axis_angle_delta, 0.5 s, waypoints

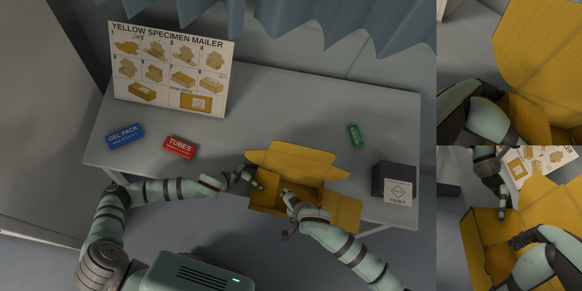R 417 -142 910, -8 -7 -99, 77 63 -11, 80, tips 13 -7 104, 18 85 106, 4 87 106. L 498 -33 856, 13 -94 -32, -84 -28 47, 81, tips 14 8 102, 17 -88 105, 3 -87 105. Base. Camera 130 -23 2070, 33 13 -94, 37 -93 0

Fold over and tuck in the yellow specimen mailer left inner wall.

right position: 1.3 6.6 2.7; rotation: 0.08 -0.12 0.99 36.1; gripper: 7.2; thumb: 0.0 0.9 0.2; index: 0.0 -0.4 0.1; middle: 0.0 -0.3 0.1
left position: 0.0 0.2 -0.2; rotation: 0.89 -0.30 0.35 0.3; gripper: 6.8; thumb: -0.4 -0.3 0.1; index: 0.0 0.1 0.0; middle: 0.0 0.2 0.0
base: 0.0 0.0 0.0
